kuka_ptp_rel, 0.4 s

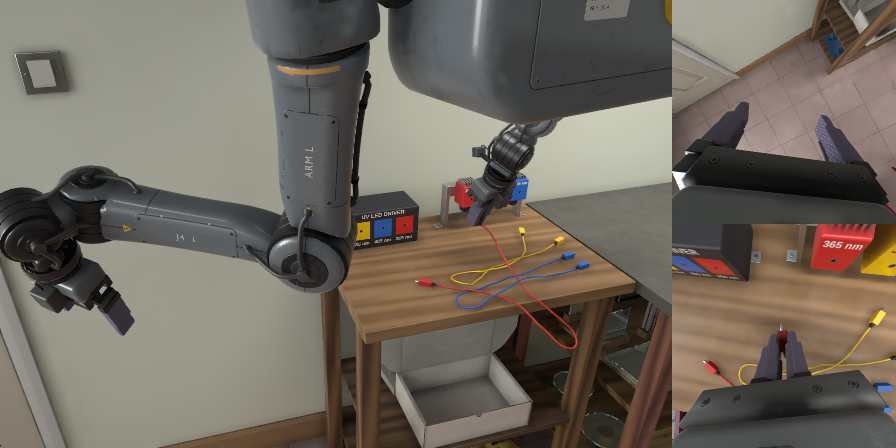R joints 59 57 -111 93 -19 -29 -74, 458 -348 106, 41 1 -91, 8 -100 2, 12. L joints 9 -8 53 105 51 -106 27, 334 483 203, 37 -21 -91, -75 -64 -16, 94. Torso joints 625. Base. Camera -403 440 663, 80 -39 -45, -45 -89 -2

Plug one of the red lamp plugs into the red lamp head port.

R: PTP_REL {A1 -0.29, A2 0.31, A3 3.94, A4 -4.90, A5 -4.74, A6 -0.04, A7 9.93}
R: GRIP(0.1)
